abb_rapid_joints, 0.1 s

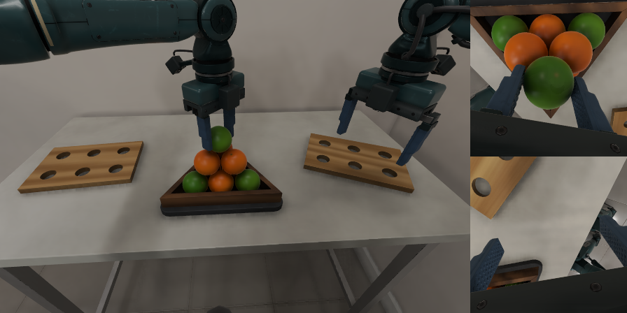R joints 131 53 -118 100 -66 92 -79, 444 -283 153, 0 1 -100, -87 -49 0, 110. L joints 117 9 -106 73 119 -87 105, 496 5 141, 0 -1 -100, 71 -71 1, 53. Torso joints 263. Base. Head -4 38. Camera 116 -5 384, 79 -5 -61, -6 -100 0
T_ROB_R: MoveAbsJ [131.1,53.4,-118.3,99.8,-65.7,91.9,-78.7], vmax, fine, tool0;
T_ROB_R: g_MoveTo 110.0;
T_ROB_L: MoveAbsJ [116.5,8.8,-105.9,72.6,118.7,-87.2,104.5], vmax, fine, tool0;
T_ROB_L: g_MoveTo 52.5;
Set_torso [263.1];
Set_base [0.0,0.0,0.0];
Set_head [-3.6,37.7];

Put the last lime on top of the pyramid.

T_ROB_L: MoveAbsJ [116.5,8.7,-105.9,72.7,118.6,-87.2,104.5], vmax, fine, tool0;
T_ROB_L: g_MoveTo 70.5;
Set_base [-0.1,0.0,0.0];
Set_head [-3.4,37.7];
